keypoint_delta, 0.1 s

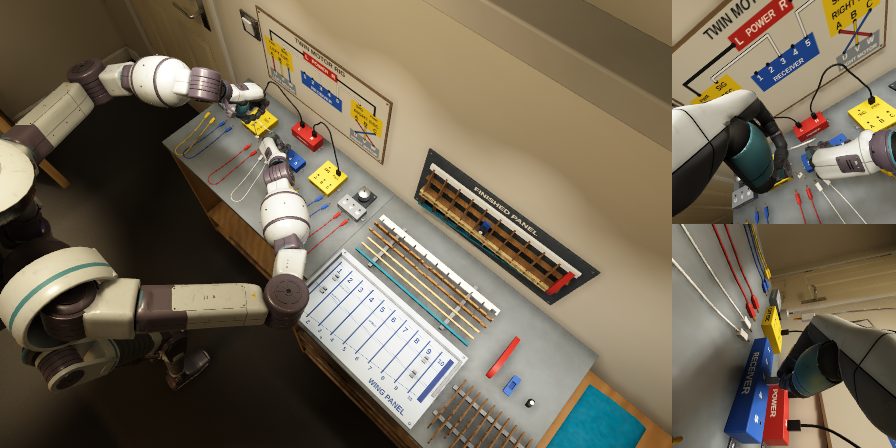R -195 1371 966, 40 66 64, -70 -23 67, 0, tips 16 54 152, 25 66 155, 9 54 87. L -271 1183 950, 0 100 0, -70 0 -72, 0, tips 24 -50 134, 28 -65 135, 9 -56 79. Base. Camera 1421, -1 90 43, 100 1 0

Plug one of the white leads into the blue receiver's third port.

R502501502504502495498500501t506506499i501491497m500500501 L501500501t502486492i503513492m500500500 B500500500
